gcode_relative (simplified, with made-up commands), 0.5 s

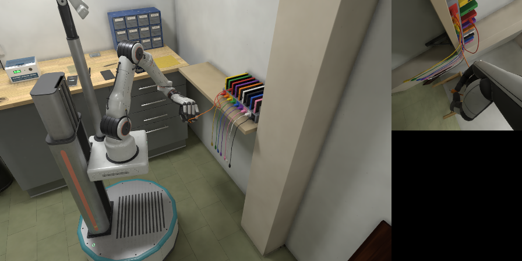R 455 178 809, 5 -61 -79, 74 -51 45, 0, tips 24 53 154, 26 77 156, 10 64 89, -14 60 80, -31 59 72. Base. Camera 271 -1059 1728, 13 78 -61, 98 -18 -1

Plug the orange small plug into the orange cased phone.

G91 G1 X18.6 Y-18.2 Z103.9 A25.7 B-8.7 C-21.1 S0.2
